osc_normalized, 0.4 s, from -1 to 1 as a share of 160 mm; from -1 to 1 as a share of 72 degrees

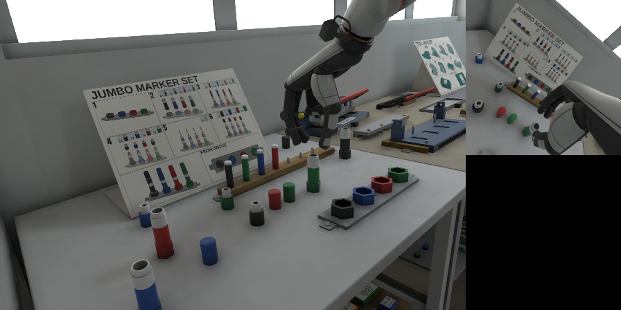R 575 151 975, 0 0 -100, 98 17 0, 42, tips 21 35 176, 33 98 178, 9 98 178, -14 57 94, -30 56 85. Base. Camera 60 553 1167, 87 -37 -32, -42 -90 -10

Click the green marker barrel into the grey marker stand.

[0.000, 0.004, -0.046, 0.000, 0.000, 0.000, 0.39, 0.000, 0.000, 0.000, 0.000, 0.000, 0.000, 0.000, 0.000, 0.000, 0.000, 0.000, 0.000, 0.000, 0.000, 0.000, 0.000, 0.000, 0.000]
